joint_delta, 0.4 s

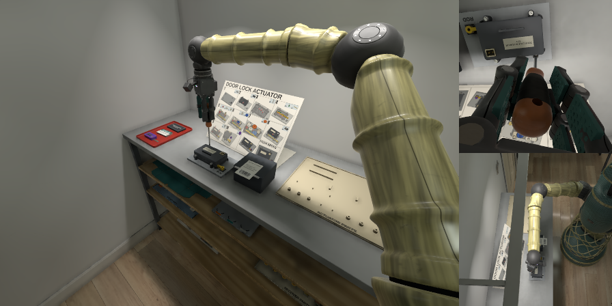R joints 124 17 59 70 -54 -85 -66, 877 -51 191, 1 -1 -100, 95 31 1, 30. Torso joints 483. Base. Camera 137 -16 491, 82 -14 -55, -17 -98 0

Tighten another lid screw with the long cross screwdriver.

R531469422486575533969470 T499 B500500500
